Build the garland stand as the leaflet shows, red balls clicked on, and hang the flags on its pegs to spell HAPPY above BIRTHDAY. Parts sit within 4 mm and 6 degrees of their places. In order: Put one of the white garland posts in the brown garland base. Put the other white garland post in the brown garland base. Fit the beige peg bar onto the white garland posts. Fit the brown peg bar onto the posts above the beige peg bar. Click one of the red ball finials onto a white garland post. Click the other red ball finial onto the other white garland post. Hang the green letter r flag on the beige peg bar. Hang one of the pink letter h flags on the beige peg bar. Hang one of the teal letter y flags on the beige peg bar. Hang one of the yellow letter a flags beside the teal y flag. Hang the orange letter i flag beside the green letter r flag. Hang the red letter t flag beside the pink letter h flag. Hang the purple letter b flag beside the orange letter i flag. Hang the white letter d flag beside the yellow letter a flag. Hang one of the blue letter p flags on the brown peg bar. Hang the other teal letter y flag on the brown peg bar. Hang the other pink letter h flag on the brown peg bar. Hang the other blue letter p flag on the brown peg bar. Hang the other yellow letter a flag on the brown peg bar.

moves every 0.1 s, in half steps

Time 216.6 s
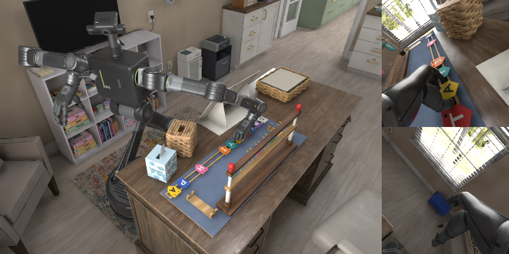C537 R373668491500600500456500410096t515488623i521606624m504606625r487607622l472604602e314628552 L566754551490599510569500572030t515484624i515422625m506457574r490459566l479461559e528671541

hold
hold
Lt500495500i500505500
hold
Lt500495500i501505500
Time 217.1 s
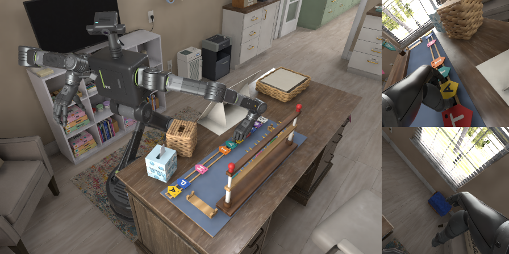C537 R373668491500600500456500410096t515488623i521606624m504606625r487607622l472604602e314628552 L566754551490599510569500572027t515482625i514424626m507457574r490459566l479461559e528671541

Lt500497500
Lt500493499i501508499m500500498r500500498l500500499
Lt501488498i501512498m500500497r500500497l501500497
L497492497m500500497
